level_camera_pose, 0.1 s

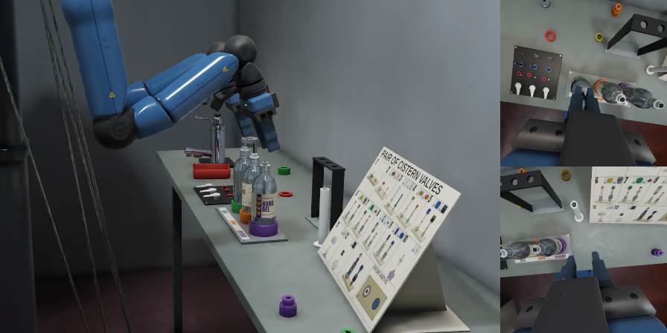R 51 291 1498, 32 94 11, 32 0 -95, 32. L -5 319 1829, 34 94 9, 26 0 -97, 9. Base. Camera 1383, 0 23 97, 100 -2 0
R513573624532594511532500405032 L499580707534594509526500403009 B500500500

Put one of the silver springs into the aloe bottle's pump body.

R513573625 L499581707533594509526500403000
